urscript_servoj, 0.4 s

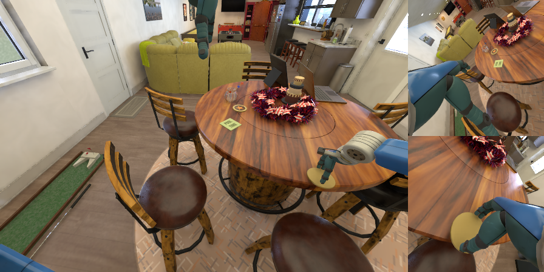R joints 54 90 -70 102 66 -55 64, 540 -450 27, -13 7 -99, 88 -45 -15, 80, tips 15 -1 124, 21 95 126, 4 95 125. L joints 126 54 -71 96 97 -96 71, 479 18 467, 0 0 -100, -100 0 0, 96, tips 16 36 106, 21 -130 107, 4 -131 108. Torso joints 655. Base. Head 3 39. Camera 123 2 530, 78 4 -62, 5 -100 0
servoj([0.9376, 1.5727, -1.2262, 1.7855, 1.1465, -0.9545, 1.1220]) # right
rq_move(42) # right
set_thumb([0.015, -0.001, 0.124]) # right
set_index([0.021, 0.095, 0.126]) # right
set_middle([0.004, 0.095, 0.125]) # right
servoj([2.2026, 0.9397, -1.2455, 1.6685, 1.7012, -1.6722, 1.2347]) # left
rq_move(0) # left
set_thumb([0.016, 0.036, 0.106]) # left
set_index([0.021, -0.130, 0.107]) # left
set_middle([0.004, -0.131, 0.108]) # left
set_torso([0.655])
set_base([0.000, 0.000, 0.0000])
set_head([0.0522, 0.6822])

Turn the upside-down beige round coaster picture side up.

servoj([0.9238, 1.5964, -1.2247, 1.8372, 1.1327, -0.9566, 1.1558]) # right
set_thumb([0.015, -0.001, 0.125]) # right
servoj([2.2023, 0.9387, -1.2459, 1.6675, 1.7004, -1.6717, 1.2343]) # left
set_thumb([0.015, 0.036, 0.106]) # left
set_middle([0.004, -0.130, 0.108]) # left
set_base([0.000, 0.000, -0.0001])
